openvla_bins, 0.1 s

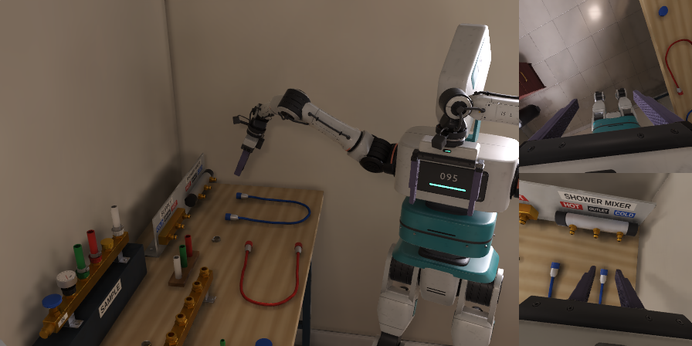R -79 -14 2075, -35 81 47, 21 -43 88, 46. L 450 76 1304, 2 90 43, -88 -18 44, 128. Camera 1010, -3 -90 -43

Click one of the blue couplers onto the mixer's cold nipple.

128 132 130 128 128 128 91 128 128 128 128 128 128 255
